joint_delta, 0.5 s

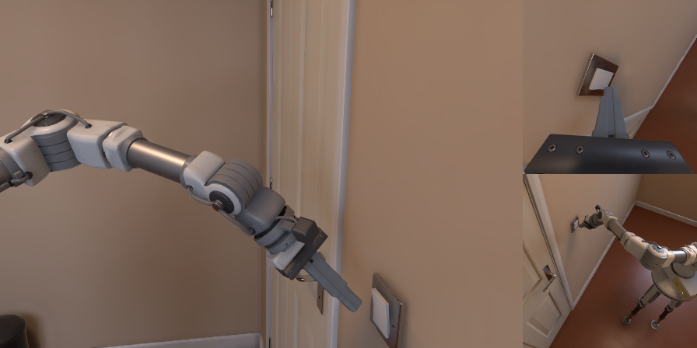R joints -10 67 -81 95 94 41 -157, 530 -447 1161, 39 -58 -71, -73 28 -62, 0. Torso joints 430. Camera 72 -624 1466, 78 58 -23, 60 -80 0

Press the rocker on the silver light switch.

R539517509431475505547501
